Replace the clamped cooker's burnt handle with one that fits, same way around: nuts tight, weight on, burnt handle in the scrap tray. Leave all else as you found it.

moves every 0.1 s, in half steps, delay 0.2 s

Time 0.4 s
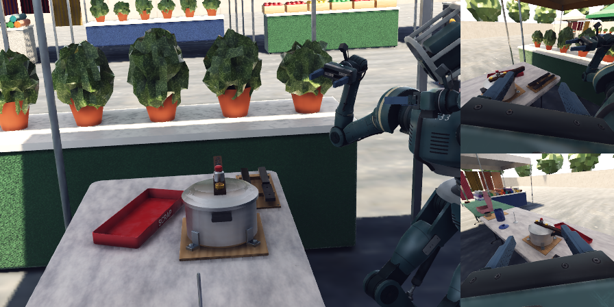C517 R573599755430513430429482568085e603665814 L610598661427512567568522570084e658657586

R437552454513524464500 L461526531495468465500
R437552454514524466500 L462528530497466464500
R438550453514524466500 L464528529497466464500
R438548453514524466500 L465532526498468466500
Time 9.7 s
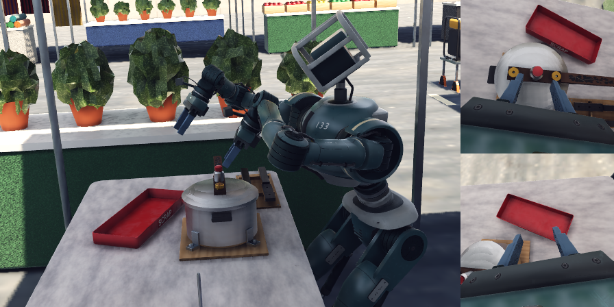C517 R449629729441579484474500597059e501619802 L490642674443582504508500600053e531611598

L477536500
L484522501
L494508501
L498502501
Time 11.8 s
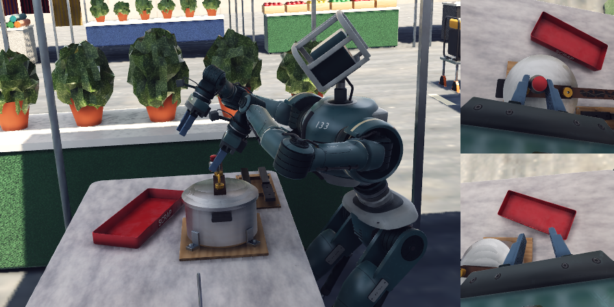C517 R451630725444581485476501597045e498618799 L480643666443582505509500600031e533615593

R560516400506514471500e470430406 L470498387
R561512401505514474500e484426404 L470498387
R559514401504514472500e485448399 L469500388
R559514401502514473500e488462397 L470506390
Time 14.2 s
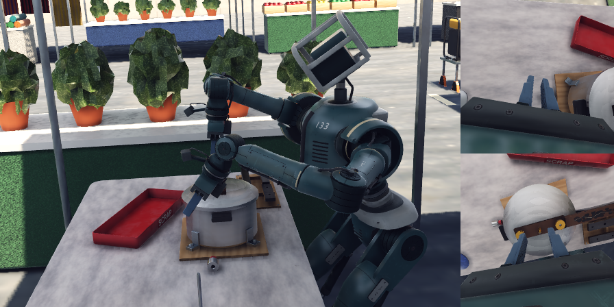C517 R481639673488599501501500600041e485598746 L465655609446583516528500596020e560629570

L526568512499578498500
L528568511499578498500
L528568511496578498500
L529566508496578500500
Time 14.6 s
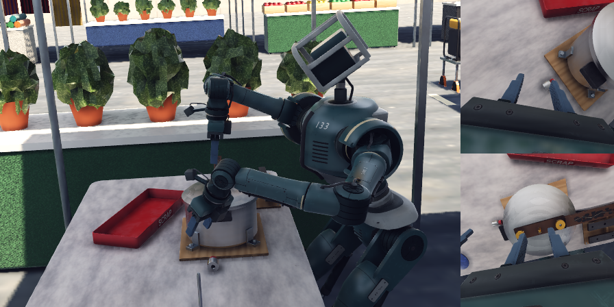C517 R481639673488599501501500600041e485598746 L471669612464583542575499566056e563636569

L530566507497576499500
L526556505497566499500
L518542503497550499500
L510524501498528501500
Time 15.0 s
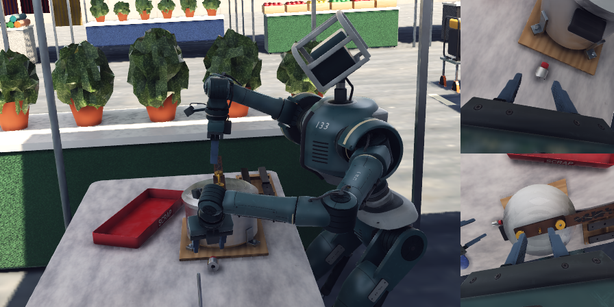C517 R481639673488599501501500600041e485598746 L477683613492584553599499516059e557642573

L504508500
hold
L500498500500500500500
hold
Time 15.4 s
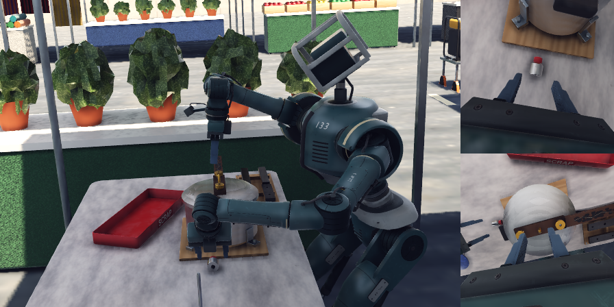C517 R481639673488599501501500600041e485598746 L479688614501585553600500498059e554644576

L498504501500500500491
L497520514
L496538528
L496550535
L498552534
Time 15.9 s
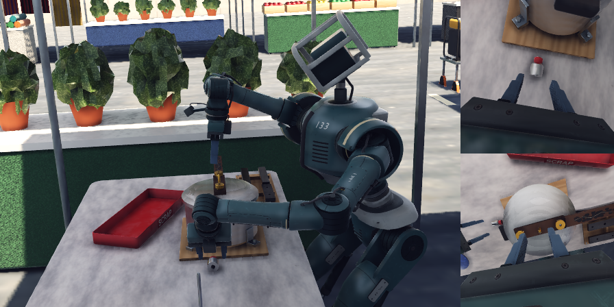C517 R481639673488599501501500600041e485598746 L479689615501585553600500498050e553645576

L498540527
L499526517
hold
L501504502
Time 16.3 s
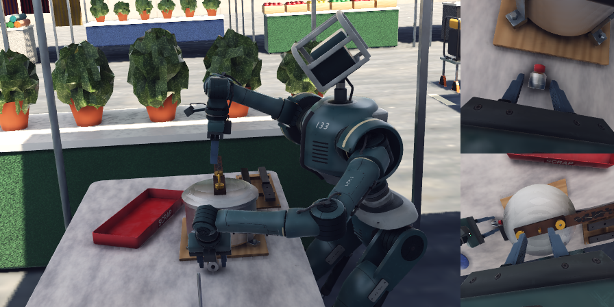C517 R481639673488599501501500600041e485598746 L478699622501585553600500498050e552650578

L500500500
hold
L500498500500500500460
L500498500500500500460
L500500500500500500460
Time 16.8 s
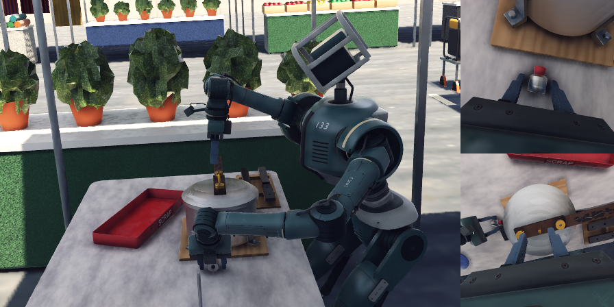C517 R481639673488599501501500600041e485598746 L478701623501585553600500498050e552651579

L500500500500500500463
hold
hold
L500498500
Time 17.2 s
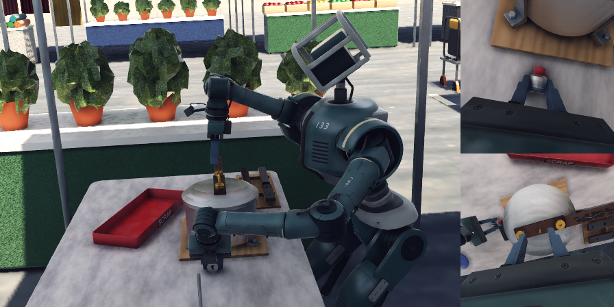C517 R481639673488599501501500600041e485598746 L478701623501585553600500498031e552650579

L500484500
L502470496500498500500
L509462476500482500500
L517466455500464500500
L524480436500446500500
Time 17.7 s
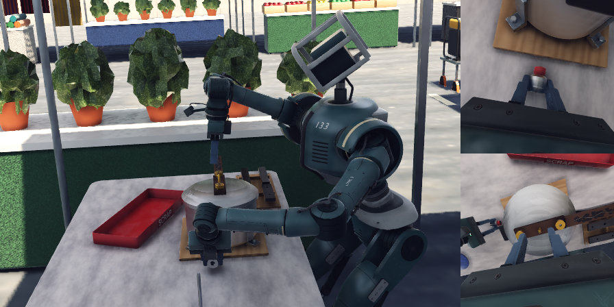C517 R481639673488599501501500600041e485598746 L478697622500585553600500500031e552649578

L526494428500436500500
L526502423500430500500e595480463
L524508429500432500500e584478472
L517522452503442501500
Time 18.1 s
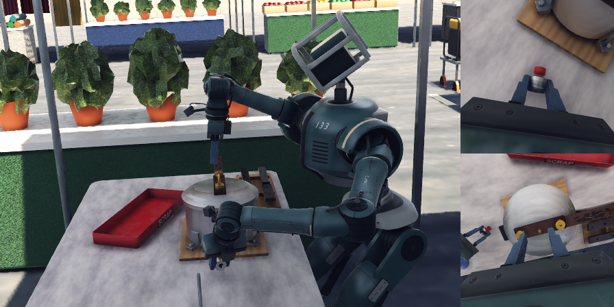C517 R481639673488599501501500600041e485598746 L483693608478585548591500541031e567646569

L507534477503454501500
L499530491500474500500
L501520497
L500510500
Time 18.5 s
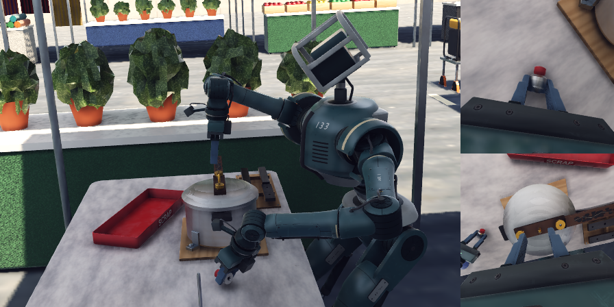C517 R481639673488599501501500600041e485598746 L486699599461585537568499573031e581644565

hold
hold
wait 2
L500502500500500500513
hold
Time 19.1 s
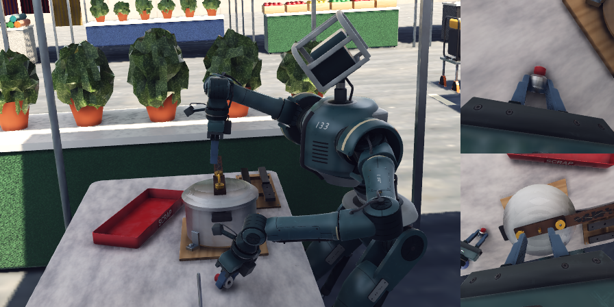C517 R481639673488599501501500600041e485598746 L486701599461585536567500574031e581645565

hold
hold
L500500500499500498500
L500498500492500491500
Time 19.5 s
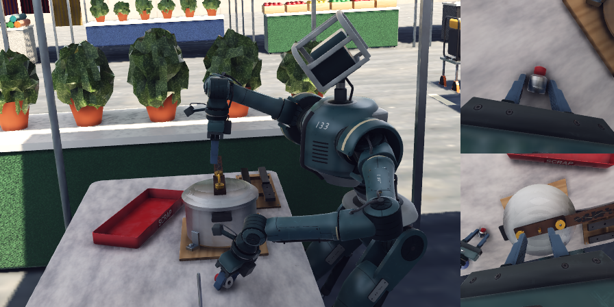C517 R481639673488599501501500600041e485598746 L486701599461585536567500574044e581645565

L502498499484500482500
L502498499476500472500
L501500497470498467500
L501500497469500465500
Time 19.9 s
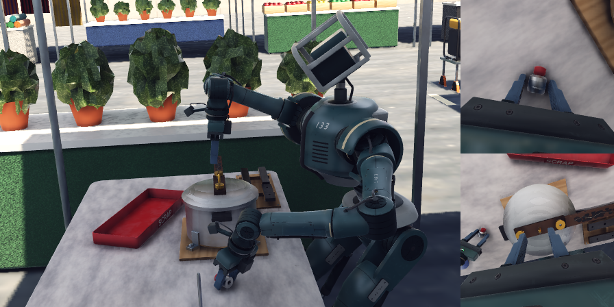C517 R481639673488599501501500600041e485598746 L486701599467589531567500574044e578644566

L502498499469500465500
L502498499466500464500
L502500499466500464500
L502502496468500463500
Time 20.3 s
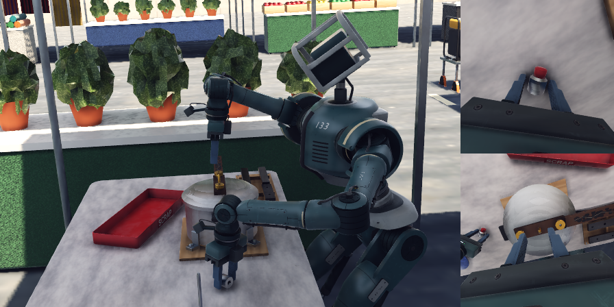C517 R481639673488599501501500600041e485598746 L486701598491599509567499574044e564642570

L502502496468500463500
L502500499469500465500
L502500499469500465500e429480556
L503502498468500463500e428474563
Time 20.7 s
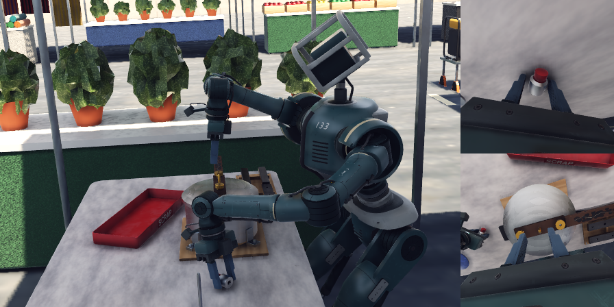C517 R481639673488599501501500600041e486598746 L487701598521596482567500574044e548640579

L502500499469502465500e431478568
L502500499475502471500e446488561
L502500499479500478500e461494552
L500500500488500488500
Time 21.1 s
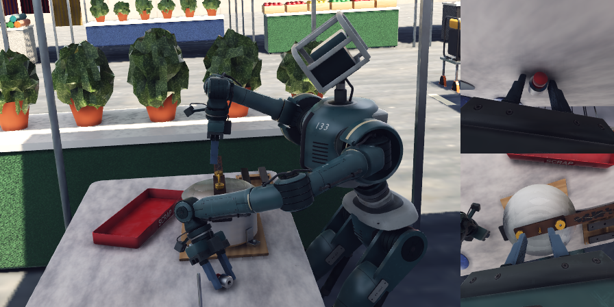C517 R481639673488599501501500600041e486598746 L487701597544581461567499574044e533636592

hold
L500502500500500500500
hold
L500500500500500500460
L500500500500500500460
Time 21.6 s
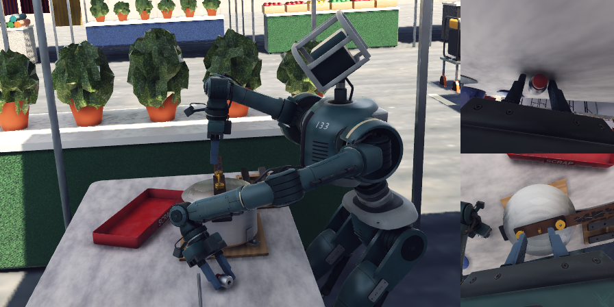C517 R481639673488599501501500600041e485598746 L487700597550574455567500574044e528636599

L500500500500500500460
hold
hold
L500494500e500488500
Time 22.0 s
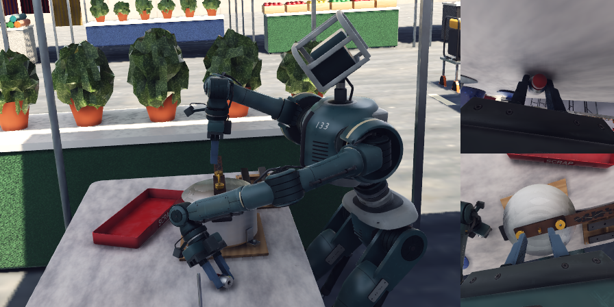C517 R481639673488599501501500600041e485598746 L487700597550574455567500574031e528636599

L500486500501500502500e502478496
L498480501508496509500
L498480504515490517500
L493478507521484527500
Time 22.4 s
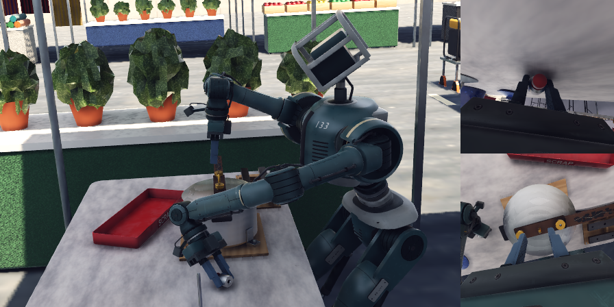C517 R481639673488599501501500600041e485598746 L487699597549575455567500574031e528633599

L488480507525482534500
L484480508527482537500
L479484508526482538500
L474486507523480537500
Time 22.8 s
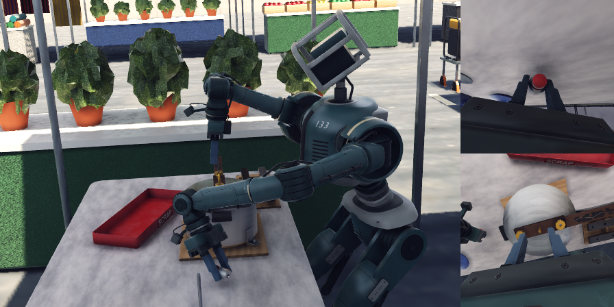C517 R481639673488599501501500600041e485598746 L486695598538588472559500581031e535629590

L470488504521480539500
L470490504522482540500
L469490503521482541500
L466490502518482541500
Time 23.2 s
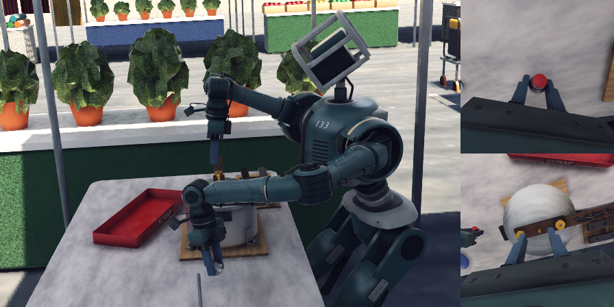C517 R481639673488599501501500600041e485598746 L481692600517598490549500587031e544628580

L466488502516482542500
L466488502515482543500
L468488501513482544500
L467486499513482544500
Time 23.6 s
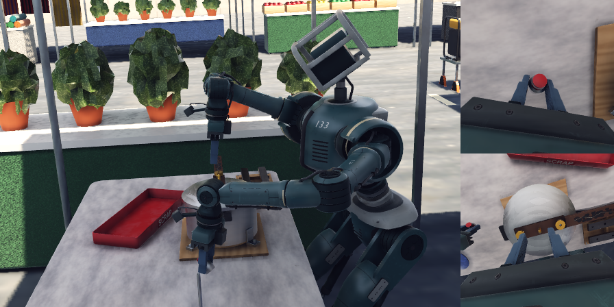C517 R480639673488599501501500600041e485598746 L473690601483598506535500594031e555630573

R501502494 L468486498511480545500
R508510474500504493500 L467484497509480546500
R516522453499506487500 L468484498508482544500
R519526444499508484500 L473486498506486536500
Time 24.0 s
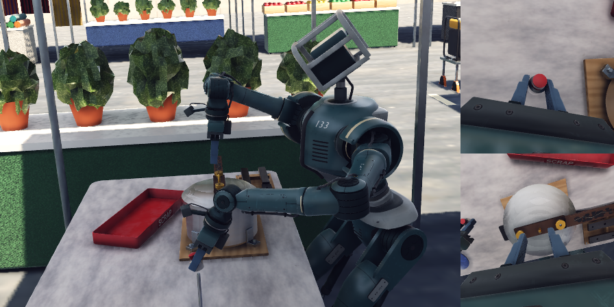C517 R481639673488599501501500600041e485598746 L467688600455588511523500597031e564634569

R518522449499506487500 L480488498503490528500
R511514468499504491500 L490492499502494518500
R504504488
hold
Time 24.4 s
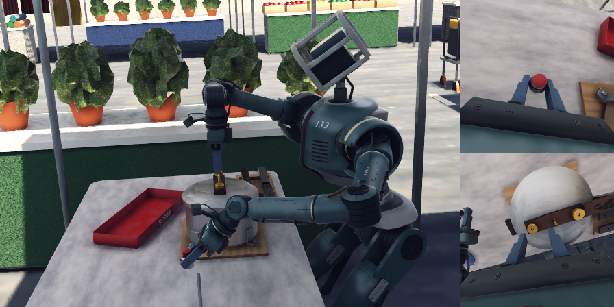C517 R484644662498600500506500600041e485601735 L460685600428569507510500600031e569637567

hold
hold
hold
R500506500500520500496
R500514500500542500500
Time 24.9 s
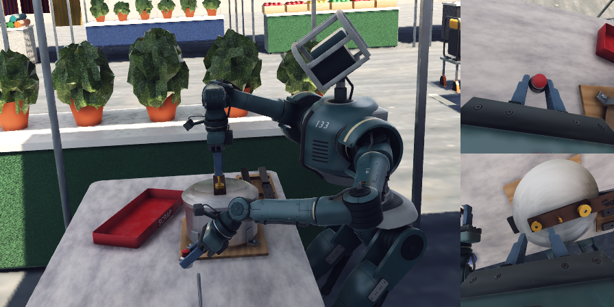C517 R485644660500600500507500600041e485601734 L460685600426567507509500600031e570638567

R499520498500560500500
R499524498500574500500
R499524498501580502500
R499524498501578502500
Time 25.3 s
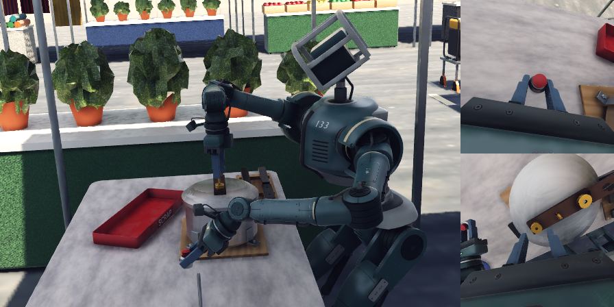C517 R484647660500600500534500594037e485601734 L460685600426567507509500600031e570638567

R501524497500566500500
R500524500500552500500
R501520502500530500500
R500514500
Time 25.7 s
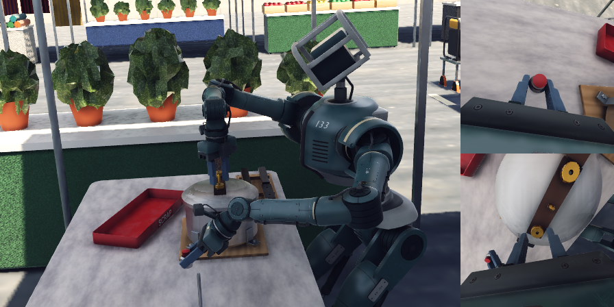C517 R484651660500600500575500566037e485601734 L460685600426567507509500600031e570638567

R500508500
hold
hold
hold
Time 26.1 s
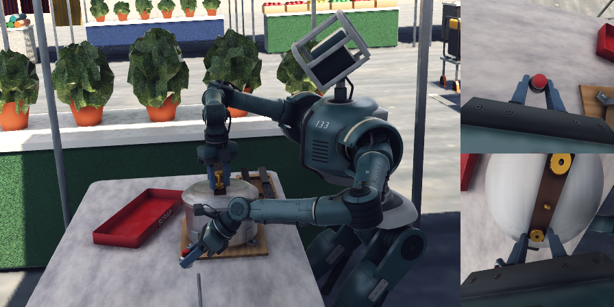C517 R484655660500600500586500551037e485602734 L460685600426567507509500600031e570638567

R498500501500500500496
hold
R498500501500500500465
R500500500
hold
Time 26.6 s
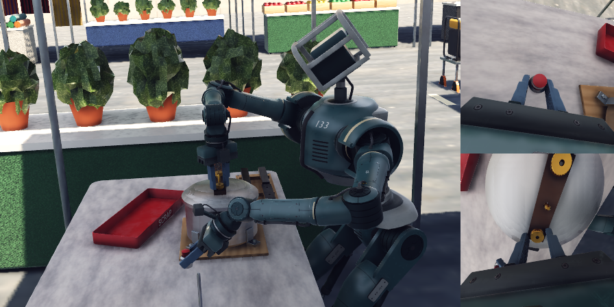C517 R484655660500600500586500551033e485602735 L460685600426567507509500600031e570638567

hold
R500500500500476500500
R500500500500432500500
R500500500500400500500
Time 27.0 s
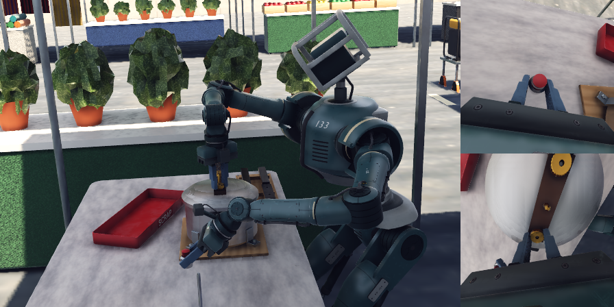C517 R484655660500600500585500553024e485602735 L460685600426567507509500600031e570638567

R499500498499390498500
R499500498499388498500
R499500498499388498500
R499500498497388499500
